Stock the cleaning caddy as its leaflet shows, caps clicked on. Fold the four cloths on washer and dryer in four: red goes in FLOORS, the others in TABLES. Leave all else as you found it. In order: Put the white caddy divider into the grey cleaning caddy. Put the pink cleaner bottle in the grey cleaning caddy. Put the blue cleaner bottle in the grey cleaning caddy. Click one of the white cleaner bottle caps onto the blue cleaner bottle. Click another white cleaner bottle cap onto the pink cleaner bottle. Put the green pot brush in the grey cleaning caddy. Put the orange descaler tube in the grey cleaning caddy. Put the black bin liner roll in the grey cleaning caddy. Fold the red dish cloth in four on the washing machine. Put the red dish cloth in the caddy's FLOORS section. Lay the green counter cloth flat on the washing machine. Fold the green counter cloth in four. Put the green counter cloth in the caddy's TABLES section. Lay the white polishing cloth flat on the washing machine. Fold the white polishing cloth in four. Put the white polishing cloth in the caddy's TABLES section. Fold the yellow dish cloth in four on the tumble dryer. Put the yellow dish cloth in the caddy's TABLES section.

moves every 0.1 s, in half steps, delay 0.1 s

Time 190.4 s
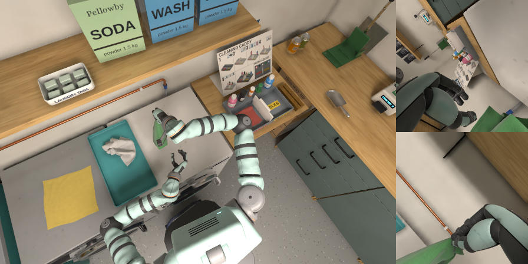C567 R464715358478593530446463575000t512533605i518538604m503541606e556704347 L485761331461521589408500460022t513478604i518444605m503444605e418754245

hold
hold
hold
L498498519500494500500
L496500540498488498500
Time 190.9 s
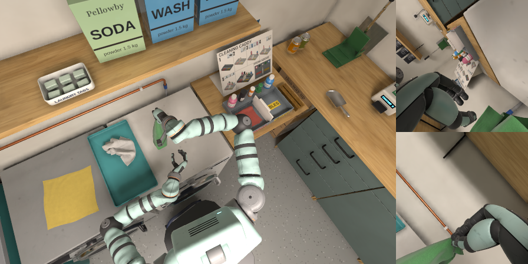C567 R464715358478593530446462575000t512533605i518538604m503541606e556704347 L484761332460521589409500459022t513478604i518444605m503444605e418754245

L497502545498486498500
L499502545498484498500
L497500545498484498500
L496500544498486498500
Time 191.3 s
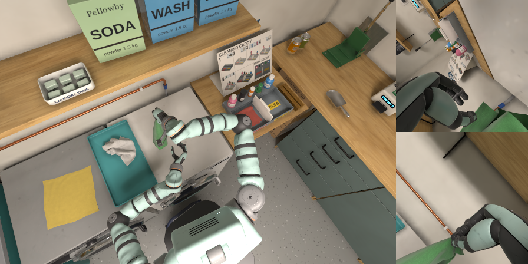C567 R464715358478593530446463575000t512533605i518538604m503541606e556704347 L483762342450523584414500449022t513478604i518444605m503444605e425755251

L490502534
L485502527500498500500
L482504524
L484504522e496484509
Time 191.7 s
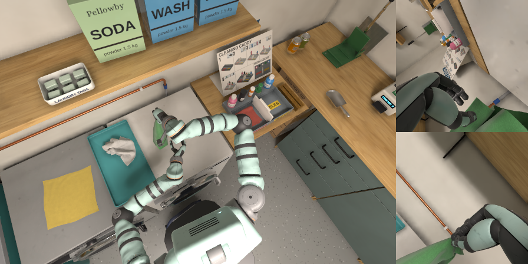C567 R465715358478593530446462575000t512533605i518538604m503541606e556704347 L481763350446524581417500445022t513478604i518444605m503444605e429754255

L484504522
L483504520
L490502510
hold
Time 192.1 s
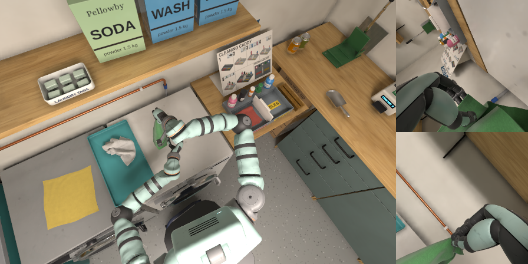C567 R464715358478593530446463575000t512533605i518538604m503541606e556704347 L477765355446524581417500445022t513478604i518444605m503444605e429751256

hold
hold
hold
hold
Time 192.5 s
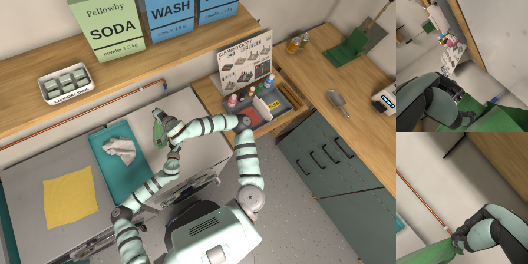C567 R464715358478593530446463575000t512533605i518538604m503541606e556704347 L477765356446524581417500445022t513478604i518444605m503444605e429751256

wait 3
Lt500497500i500502500m500502500
Lt500495500i500504500m500504500
Lt500495500m500504500
Lt500495500i500504500m500504500
Lt500496500i500504500m500505500
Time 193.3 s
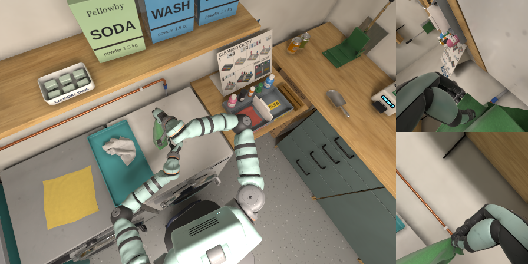C567 R464715358478593530446463575000t512533605i518538604m503541606e556704347 L477765356446524581417500445014t513474604i517447605m503447605e429751256

Lt500496500i500504500
Lt500496500i500504500m500505500
Lt500496500i500504500m500505500
Lt500495500i500504500m500505500
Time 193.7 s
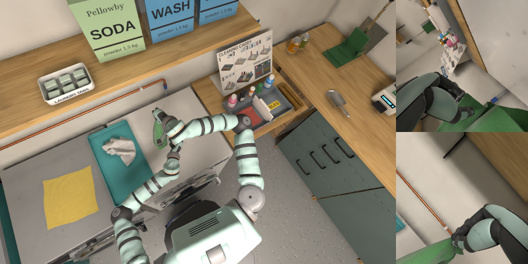C567 R464715358478593530446463575000t512533605i518538604m503541606e556704347 L477765356446524581417500445005t513469605i517452605m503453605e429751256

Lt500495500i500505500m500505500
Lt500495500i500505500m500505500
Lt500494500i500506500m500505500
Li500507498m500506499
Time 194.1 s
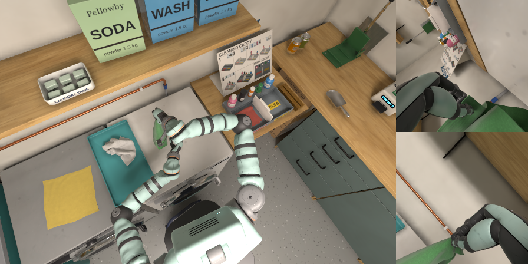C567 R464715358478593530446463575000t512533605i518538604m503541606e556704347 L477765356446524581417500445000t513468606i518454606m503457606e429751256

Lt500493498i500505498m500503498
Lt500486496i499508497m501507497
Lt501480494i499510496m501508496
hold
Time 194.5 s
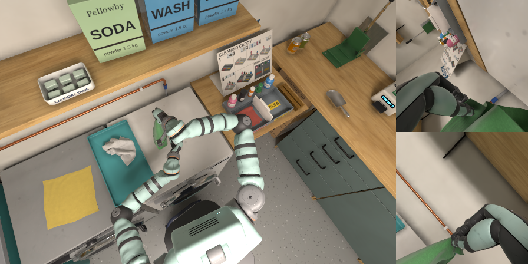C567 R464715358478593530446463575000t512533605i518538604m503541606e556704347 L477765356446524581417500445000t513469607i518458605m503458607e429751256

hold
Lm501507497
hold
hold
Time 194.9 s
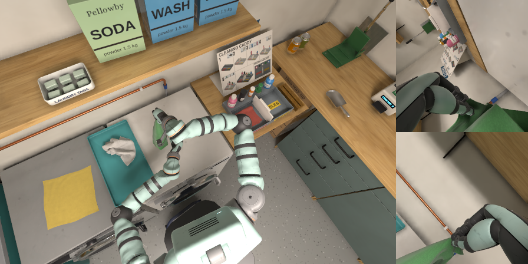C567 R464715358478593530446463575000t512533605i518538604m503541606e556704347 L477765356446524581417500445000t513469607i519458605m502459607e429751256

hold
hold
hold
hold
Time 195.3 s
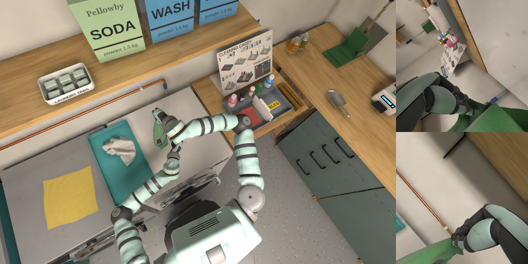C567 R464715358478593530446463575000t512533605i518538604m503541606e556704347 L477765356446524581417500445000t513469607i519458605m502459607e429751256

hold
hold
hold
hold
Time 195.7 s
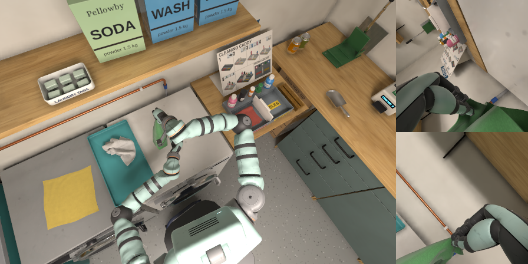C567 R464715358478593530446463575000t512533605i518538604m503541606e556704347 L477765356446524581417500445000t513469607i519458605m502459607e429751256

hold
hold
hold
hold
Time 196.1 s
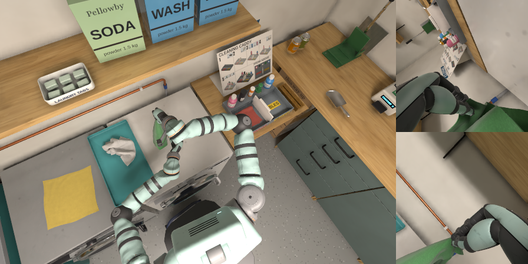C567 R464715358478593530446463575000t512533605i518538604m503541606e556704347 L477765356446524581417500445000t513469607i519458605m502459607e429751256

hold
hold
hold
hold
R496498499500500498500 L502494487495500495500
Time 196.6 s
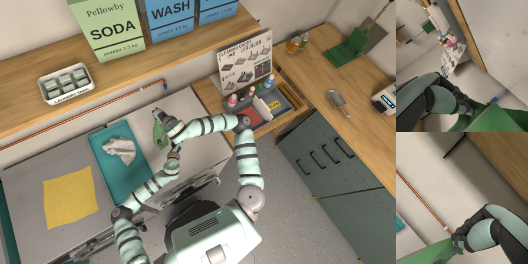C567 R464715358478593530446463575000t512533605i518538604m503541606e556704347 L477765356446524581417500445000t513469607i519458605m502459607e429751256

R492500502497498496500 L506492478488500490500
R491502504495498497500 L509490472484502489500
R491504504495498497500 L510488467482502489500
R489506504495496497500 L508488466479500486500
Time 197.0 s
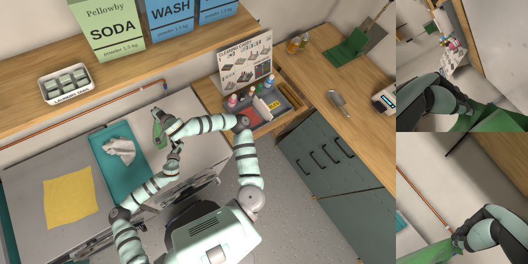C567 R463716360480594528444466576000t512533605i518538604m503541606e555705347 L478764351449536578416500446000t513469607i519458605m502459607e427750256

R487508507495496497500 L507486464477500484500
R487510507495496495500 L507484464474502483500
R485512507495496495500 L507482464472502483500
R485514509495496495500 L505478462472502483500
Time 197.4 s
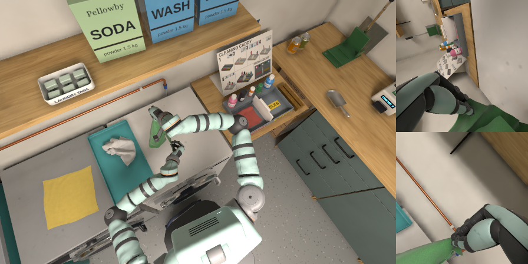C567 R460718361482596523441471575000t512533605i518538604m503541606e552706346 L480762343455555570416500446000t513469607i519458605m502459607e424747256

R485516509495496495500 L503476463472502481500
R483518509495494495500 L501474465469502479500
R483520509495494495500 L500472467469502479500
R485522509493496495500 L496468470470500481500
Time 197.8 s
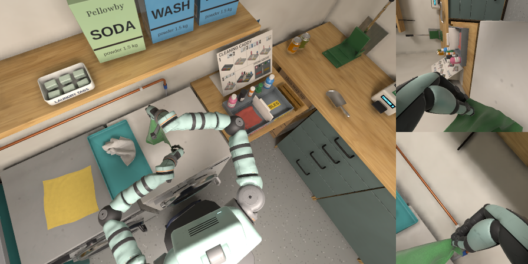C567 R457723364485597518437477574000t512533605i518538604m503541606e549708346 L481758335466575556415501448000t513469607i519458605m502459607e420740256

R485522509493496495500 L495468473470500481500
R486522511495496495500 L493466475469502479500
R485522509495496495500 L490466480469502479500
R485522509495496495500 L487466484472502481500
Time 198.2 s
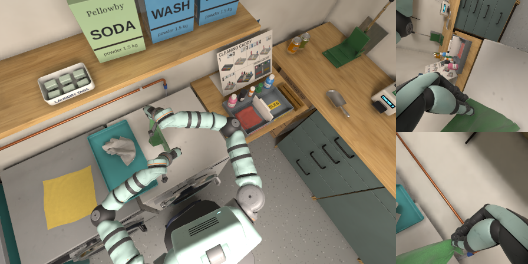C567 R453729367489599513434483573000t512533605i518538604m503541606e546710346 L480752329479590538415501448000t513469607i519458605m502459607e416731257

R485522509495496495500 L487468486474502483500
R485522507495496495500 L486468491474502483500
R487520507495496495500 L484468493475502485500
R489518506495496497500 L485470495477502484500
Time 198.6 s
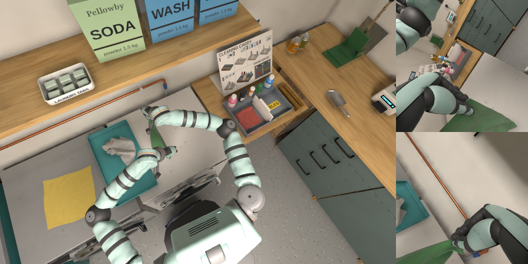C567 R450735369493599508431490572000t512533605i518538604m503542606e542713345 L477745327492598519414502449000t513469607i519458605m502459607e414724257

R491516506495496497500 L485474497481500485500
R493516505 L485478499484500489500
R493512503498498498500 L488482500486500491500
R496506501 L494488499491500494500
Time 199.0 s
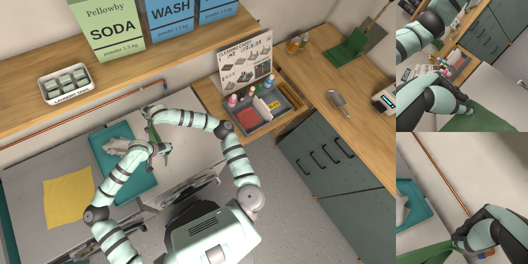C567 R448739371495600504429494570000t512533605i518537604m503542606e539714344 L474740327502600504414503449000t513469607i519458605m502459607e414720257

hold
hold
hold
hold
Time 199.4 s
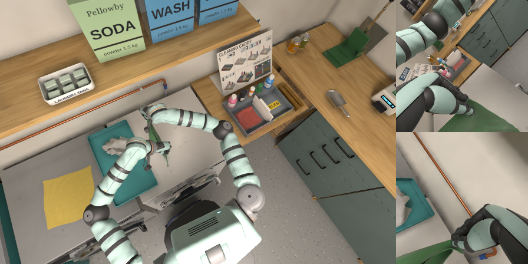C567 R448740371496600504429494570000t512533605i518537604m503542606e538715344 L474740327503600501414504449000t513469607i519458605m502459607e414719258

hold
hold
hold
hold
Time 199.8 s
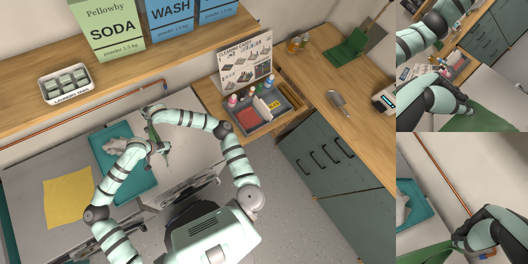C567 R448740371496600504429494570000t512533605i518537604m503542606e538715344 L474740327503600501414504449000t513469607i519458605m502459607e414719258

hold
hold
hold
hold
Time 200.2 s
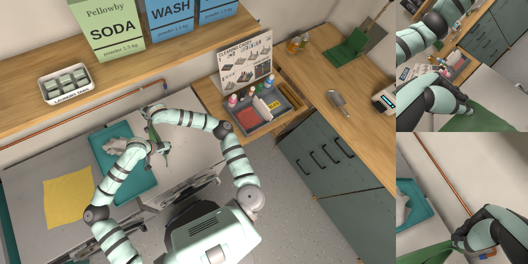C567 R448740371496600504429494570000t512533605i518537604m503542606e538715344 L474740327503600502414504449000t513469607i519458605m502459607e414719258

hold
hold
R502496498500514500500 L501498494506500491500
R501496496500526498500 L500500492514500479500
R499494494500530498500 L498502490515500475500
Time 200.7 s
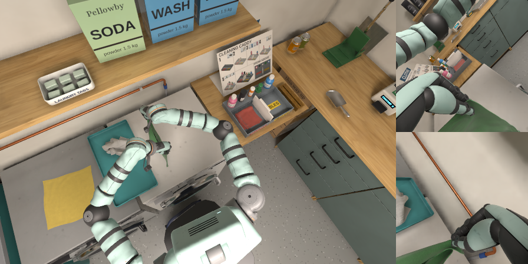C567 R448740371496600504432494573000t512533605i518537604m503542606e538715344 L474740327506600503414507449000t513469607i519458605m502459607e414721257

R499494494500530500500 L498504490515500475500
R501496496498530500500 L500504490515500475500
R501496496498532500500 L502504491515500475500
R501494496500532500500 L502504491513500475500
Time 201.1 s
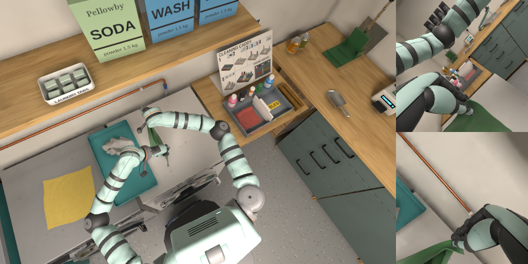C567 R448739370497600503450496587000t511533605i518537604m503542606e534712342 L474741325525596515418529451000t513469607i519459605m502460607e411733250

R502496498500530500500 L502502491513500475500
R501496496498530500500 L501500494509500484500
R503496495498530500500 L502500498
R503494495500530498500
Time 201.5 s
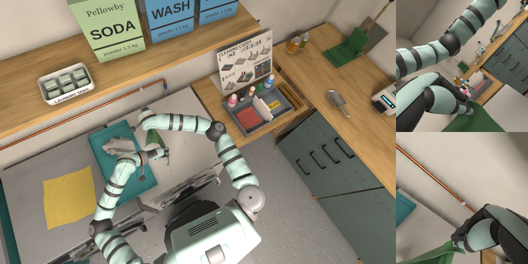C567 R448739370498600503473497596000t511533605i518537604m503542606e529710340 L474742325540588524424547455000t513469607i519459605m503460606e411744245

R504496497500530498500
R501496496498530500500
R501496496498532500500
R503496495500532500500
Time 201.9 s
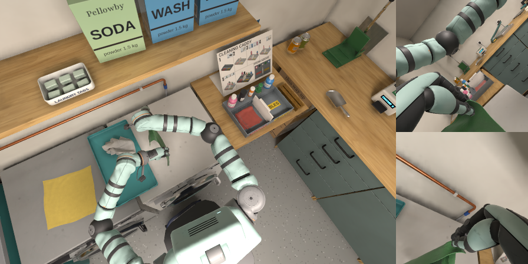C567 R448739370499600502496498600000t511533605i518537604m503542606e523708337 L475742325541588524424547455000t513469607i519459605m503460606e411744245

R503494495500530500500
R503496495500530498500
R503496495498530498500
R503496495498530500500
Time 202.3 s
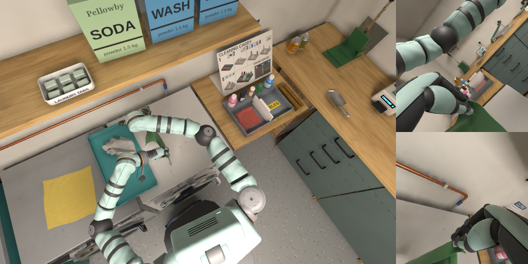C567 R448739369500600501520499598000t511533605i518537604m503542606e517706333 L475742325540588524424547455000t513469607i519459605m503460606e411744245

R503496495500528500500
R503496495500518500500
hold
hold
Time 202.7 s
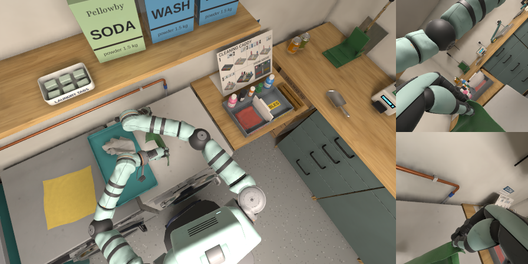C567 R448739369500600500538500592000t511533605i518537604m503542606e512704328 L474742325541588524424547455000t513469607i519459605m503460606e411744245

hold
hold
hold
R506498497 L504496497
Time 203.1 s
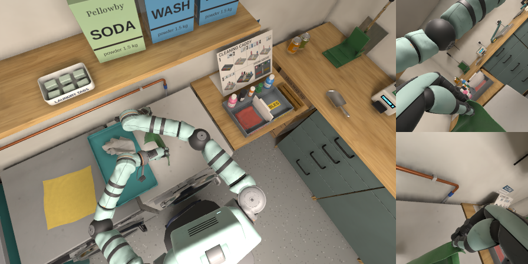C567 R448739369500600500538500592000t511533605i518537604m503542606e512704328 L475742325540588524424547455000t513469607i519459605m503460606e411744245

hold
L504498499
hold
hold
